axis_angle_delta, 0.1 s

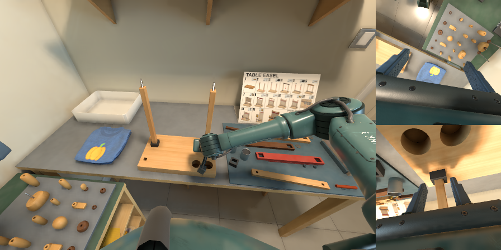R 503 -166 81, 59 -17 -79, 28 96 0, 47. L 290 300 409, 0 0 -100, 0 100 0, 110. Base. Camera 112 -14 576, 74 -13 -66, -17 -99 0

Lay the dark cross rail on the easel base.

right position: -0.2 -0.2 0.4; rotation: -0.20 0.90 0.40 0.1; gripper: 5.6
left position: 0.0 0.0 0.0
base: 0.0 0.0 0.0
